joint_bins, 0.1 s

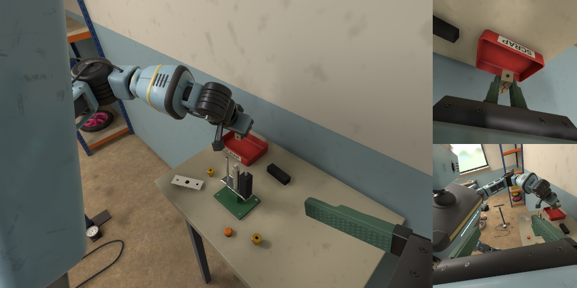R joints 88 33 -10 114 -55 89 -19, 390 -139 325, -20 94 -29, 98 21 0, 110. L joints 130 42 -101 98 -118 77 -98, 648 262 77, 53 21 -82, -37 93 -1, 20. Torso joints 364. Base. Camera 303 -190 541, 37 65 -67, 84 -54 -7

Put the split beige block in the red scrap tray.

128 128 128 128 128 128 128 255 127 128 128 129 127 127 128 1 128 128 128 128
